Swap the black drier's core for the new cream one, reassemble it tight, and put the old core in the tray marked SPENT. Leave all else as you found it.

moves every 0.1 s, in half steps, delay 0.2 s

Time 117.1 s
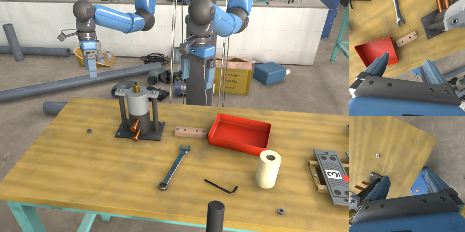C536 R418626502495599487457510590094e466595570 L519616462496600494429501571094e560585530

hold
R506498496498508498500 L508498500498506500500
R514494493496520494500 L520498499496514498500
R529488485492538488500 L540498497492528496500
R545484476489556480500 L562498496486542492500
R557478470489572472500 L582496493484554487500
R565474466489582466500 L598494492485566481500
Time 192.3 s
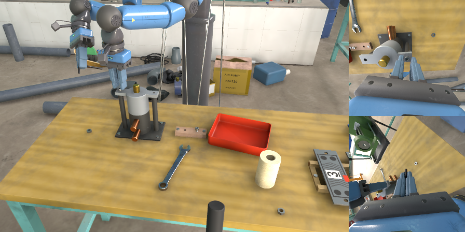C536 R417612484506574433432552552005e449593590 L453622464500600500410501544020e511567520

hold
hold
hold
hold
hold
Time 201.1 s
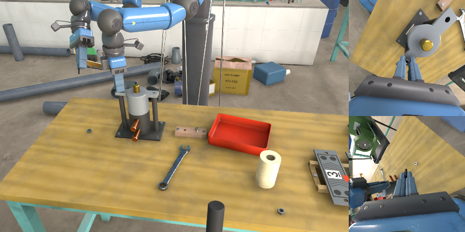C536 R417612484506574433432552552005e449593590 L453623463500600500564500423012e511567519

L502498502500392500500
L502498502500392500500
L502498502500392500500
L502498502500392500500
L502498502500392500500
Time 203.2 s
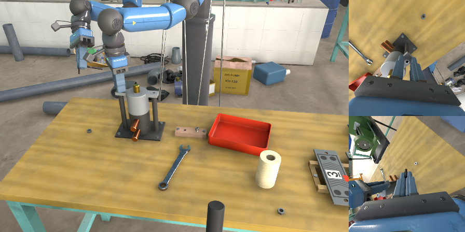C536 R417612484506574433432552552005e449593590 L454623463500600500457500590020e511567519

L500500502500570500500
L500500500500594500500
L500500500500606500500
L500498500500608500500
L500500500500608500500
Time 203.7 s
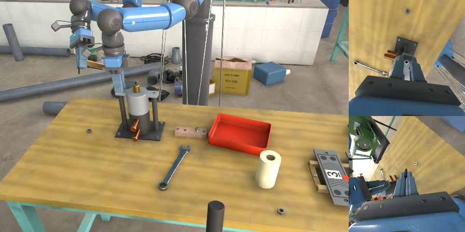C536 R417612484506574433432552552005e449593590 L453623463500600500524500597020e511567519

L500500500500608500500
L502498500500608500500
L502498502500608500500
L500500502500608500500
L500500500500608500500
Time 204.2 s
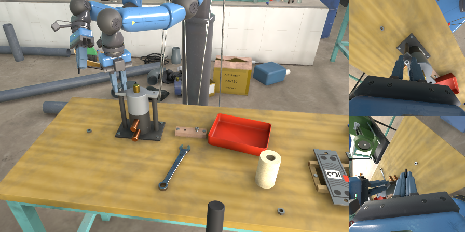C536 R417612484506574433432552552005e449593590 L453623464500600500596500530020e511567519

L500498500500608500500
L500498500500608500500
L500500500500608500500
L500500500500608500500
L500500500500608500500
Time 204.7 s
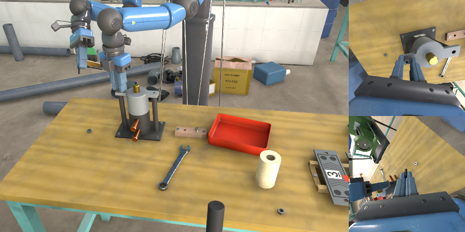C536 R417612484506574433432552552005e449593590 L453623464500600500575500434020e511567519

L500498500500608500500
L500498500500608500500
L500500500500606500500
L502500502500608500500
L502498502500608500500
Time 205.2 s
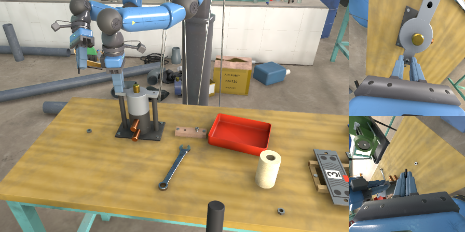C536 R417612484506574433432552552005e449593590 L453623463500600500482500402020e510567519

L500500500500608500500
L500500500500608500500
L500500500500608500500
L500500500500608500500
L500498500500608500500
